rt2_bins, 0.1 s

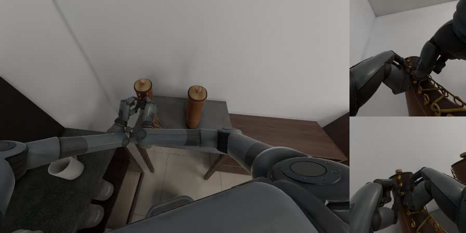R 631 17 190, 96 21 -19, 29 -68 68, 0, tips 17 38 108, 24 52 110, 6 45 65, -13 42 58. L 650 41 188, 64 -76 -10, -19 -3 -98, 0, tips 17 -40 108, 24 -51 110, 6 -45 65, -13 -42 58. Base. Camera 125 -21 629, 62 -17 -76, -27 -96 0

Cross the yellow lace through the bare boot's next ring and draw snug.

0 129 129 127 128 128 128 255 128 128 128 128 128 128 128 128 128 128 128 128 128 128 128 128 128 128 255 128 128 128 128 128 128 128 128 128 128 128 128 128 128 128
